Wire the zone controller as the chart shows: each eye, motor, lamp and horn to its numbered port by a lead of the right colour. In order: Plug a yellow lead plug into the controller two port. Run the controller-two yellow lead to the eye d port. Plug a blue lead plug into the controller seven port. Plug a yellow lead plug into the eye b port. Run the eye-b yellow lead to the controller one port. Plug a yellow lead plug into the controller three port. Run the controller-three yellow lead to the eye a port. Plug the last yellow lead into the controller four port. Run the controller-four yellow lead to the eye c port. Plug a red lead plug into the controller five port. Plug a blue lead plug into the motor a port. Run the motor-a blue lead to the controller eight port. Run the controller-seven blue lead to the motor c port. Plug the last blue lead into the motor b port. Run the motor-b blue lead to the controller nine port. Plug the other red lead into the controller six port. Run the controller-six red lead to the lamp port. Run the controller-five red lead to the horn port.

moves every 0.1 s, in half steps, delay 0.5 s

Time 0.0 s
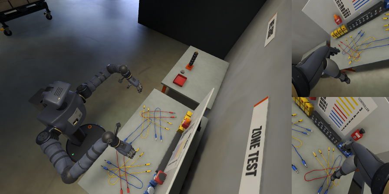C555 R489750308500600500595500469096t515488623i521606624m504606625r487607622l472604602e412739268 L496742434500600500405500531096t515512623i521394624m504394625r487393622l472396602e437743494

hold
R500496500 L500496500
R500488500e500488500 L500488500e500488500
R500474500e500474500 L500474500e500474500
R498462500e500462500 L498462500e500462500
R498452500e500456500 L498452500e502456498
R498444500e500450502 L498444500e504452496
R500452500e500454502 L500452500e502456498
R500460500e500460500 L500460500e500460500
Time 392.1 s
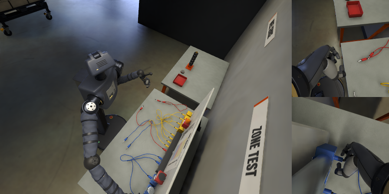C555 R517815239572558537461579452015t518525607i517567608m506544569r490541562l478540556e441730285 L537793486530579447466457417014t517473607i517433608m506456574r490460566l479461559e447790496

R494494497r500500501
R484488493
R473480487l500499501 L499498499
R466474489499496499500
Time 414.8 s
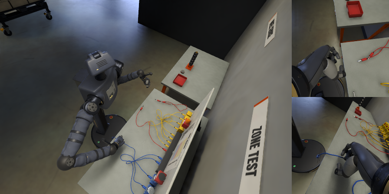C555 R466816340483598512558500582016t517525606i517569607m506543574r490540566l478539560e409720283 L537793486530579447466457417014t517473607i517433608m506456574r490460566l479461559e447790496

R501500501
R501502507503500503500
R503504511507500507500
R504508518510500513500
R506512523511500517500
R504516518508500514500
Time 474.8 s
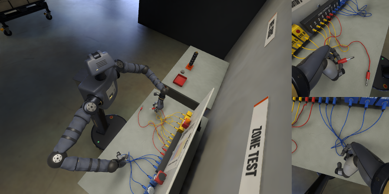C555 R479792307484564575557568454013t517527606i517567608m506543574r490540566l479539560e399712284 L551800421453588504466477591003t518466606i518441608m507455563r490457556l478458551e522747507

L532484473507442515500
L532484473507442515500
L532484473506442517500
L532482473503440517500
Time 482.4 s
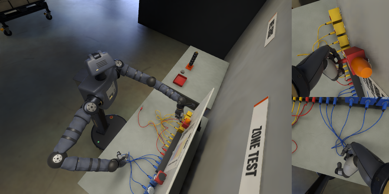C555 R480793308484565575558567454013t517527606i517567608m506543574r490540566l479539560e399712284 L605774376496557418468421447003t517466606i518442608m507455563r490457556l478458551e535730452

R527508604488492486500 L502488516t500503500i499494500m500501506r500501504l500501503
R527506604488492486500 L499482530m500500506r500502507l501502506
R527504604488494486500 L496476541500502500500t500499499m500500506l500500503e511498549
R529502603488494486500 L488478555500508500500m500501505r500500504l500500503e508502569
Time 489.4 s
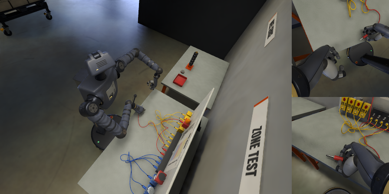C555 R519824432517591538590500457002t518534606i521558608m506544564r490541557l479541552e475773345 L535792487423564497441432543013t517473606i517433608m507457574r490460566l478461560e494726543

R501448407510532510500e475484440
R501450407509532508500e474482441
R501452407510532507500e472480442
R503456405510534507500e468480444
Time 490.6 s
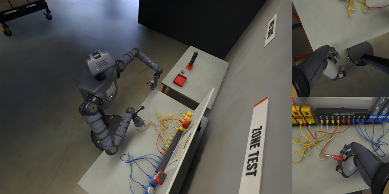C555 R520792379528587541546525415003t518534606i521558608m506545563r490543556l478542551e461762310 L535792487423564497441432543013t517473606i517433608m507457574r490460566l478461560e494726543

R503466402511532500500t503511494e450464463
R501466401511534500500e453462465
R500468402514534500500
R497464405514536500500
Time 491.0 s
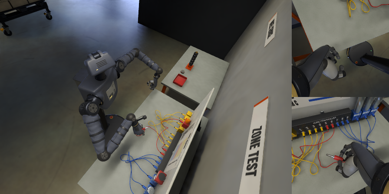C555 R521785357535584541523535409003t518534606i521558608m506545563r490543556l478542551e450756299 L535792487423564497441432543013t518473606i517433608m507457574r490460566l478461560e494726543

R494464408513536498500
R492462411511538500500
R490460412511538500500
R490460412513538498500
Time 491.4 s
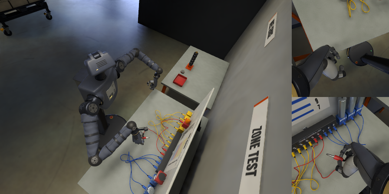C555 R522778336545580539500544410003t519534606i521558608m506545563r490543556l478542551e440748291 L535792487423564497441432543013t517473606i517433608m507457574r490460566l478461560e494726543

R492462414513538498500
R494466417511536497500
R502474426510532496500
R510486438508524497500e500488497
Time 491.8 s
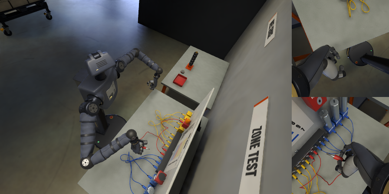C555 R521770316556576533477553418003t520534606i521558608m506545563r490543556l478542551e431741286 L535792487423564497441432543013t517473606i517433608m507457574r490460566l478461560e494726543

R519496452504516499500
R524504467501508499500
R520506483500504500500
R511504491
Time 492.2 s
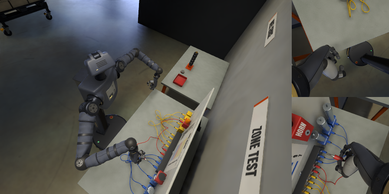C555 R520762297565573524457560433003t520534606i521558608m506545563r490543556l478542551e426735284 L535792487423564497441432543013t518473606i517433608m507457574r490460566l478461560e494726543

R504500496
hold
hold
R500500500
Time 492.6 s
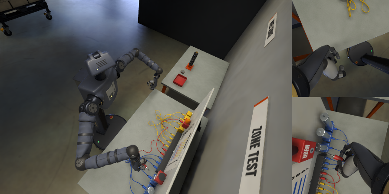C555 R523760286569570518450564441003t520534606i521558608m506545563r490543556l478542551e428734284 L535792487423564497441432543013t517473606i517433608m507457574r490460566l478461560e494726543

hold
hold
hold
hold
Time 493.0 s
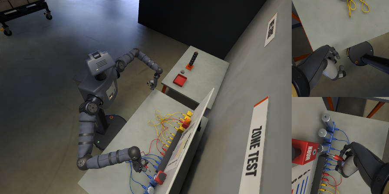C555 R525761285569571517449563442003t520534606i521558608m506545563r490543556l478542551e429735285 L535792487423564497441432543013t517473606i517433608m507457574r490460566l478461560e494726543

hold
R504498496503496500500
R511498491504490501500
R518496484506486506500
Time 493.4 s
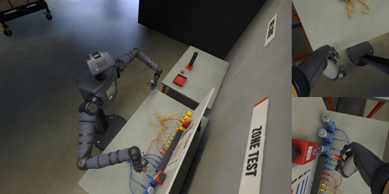C555 R525761285569571517449563442003t520534606i521558608m506545563r490543556l478542551e429735285 L535792487423564497441432543013t517473606i517433608m507457574r490460566l478461560e494726543

R522496480506482508500
R525496480506480506500
R522496480506482506500
R520498483503488506500
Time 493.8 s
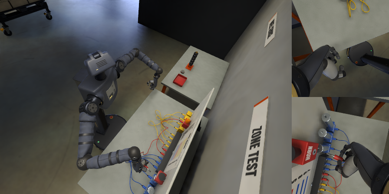C555 R525761284568571518450564441003t520534606i521558608m506545563r490543556l478542551e430735285 L535792487423564497441432543013t517473606i517433608m507457574r490460566l478461560e494726543

R517498486501492504500
R514498491
R510498493
hold
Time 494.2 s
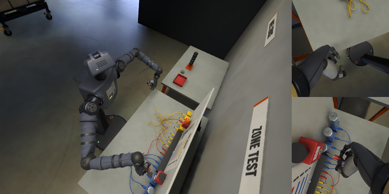C555 R529760281562572530455565438003t520534606i521558608m506545563r490543556l478542551e435735285 L535792487423564497441432543013t517473606i517433608m507457574r490460566l478461560e494726543

hold
hold
Rt502510495
hold
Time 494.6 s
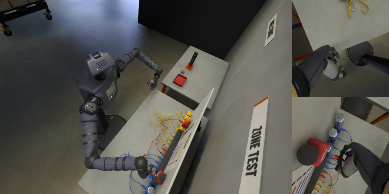C555 R533760278558573536457564437003t520534606i521558608m506545563r490543556l478542551e441735286 L535792487423564497441432543013t517473606i517433608m507457574r490460566l478461560e494726543

hold
R501500499497504494500t502515492i501484490
R501500499496508490500t502517491i501483489
R503498497494510489500t502518490i502482488
R507498496493510490500i503482489
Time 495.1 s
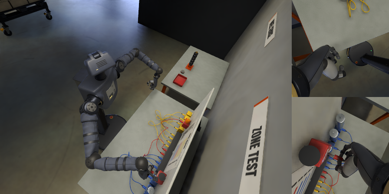C555 R533760278558573535457564437003t520534606i520558608m506545563r490543556l478542551e441735286 L535792487423564497441432543013t517473606i517433608m507457574r490460566l478461560e494726543

R511498491496506493500
R515500490i504483489
R518498487499502499500
R524498487
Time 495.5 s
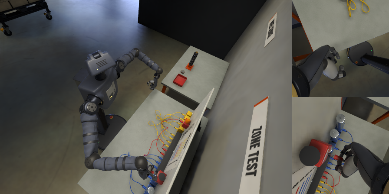C555 R534760278561572532458565437003t520534606i520558608m506545563r490543556l478542551e440735286 L535792487423564497441432543013t517473606i517433608m507457574r490460566l478461560e494726543

R527498487
R527496487
R527496487t502518490i504482488
R527496487
